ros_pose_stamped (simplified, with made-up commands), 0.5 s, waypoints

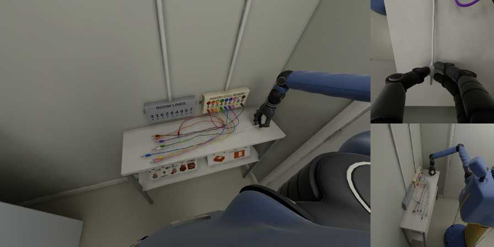R 537 -785 47, -1 0 -100, 98 -20 -1, 7, tips 0 -16 176, 15 13 178, -15 14 178. Base. Head -22 48. Camera 128 -42 793, 62 -25 -75, -37 -93 -1
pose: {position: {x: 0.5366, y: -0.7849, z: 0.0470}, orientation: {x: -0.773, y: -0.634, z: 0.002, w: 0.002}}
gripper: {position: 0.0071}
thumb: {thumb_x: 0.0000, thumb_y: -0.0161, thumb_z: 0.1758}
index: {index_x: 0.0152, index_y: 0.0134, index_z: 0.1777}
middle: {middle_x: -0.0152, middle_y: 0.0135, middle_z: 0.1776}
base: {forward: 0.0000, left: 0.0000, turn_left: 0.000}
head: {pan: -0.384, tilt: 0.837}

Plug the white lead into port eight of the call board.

pose: {position: {x: 0.5610, y: -0.7681, z: 0.1104}, orientation: {x: -0.555, y: -0.832, z: -0.021, w: -0.008}}
gripper: {position: 0.0000}
thumb: {thumb_x: 0.0000, thumb_y: 0.0031, thumb_z: 0.1669}
index: {index_x: 0.0152, index_y: -0.0013, index_z: 0.1714}
middle: {middle_x: -0.0152, middle_y: -0.0011, middle_z: 0.1714}
base: {forward: -0.0001, left: 0.0000, turn_left: 0.000}
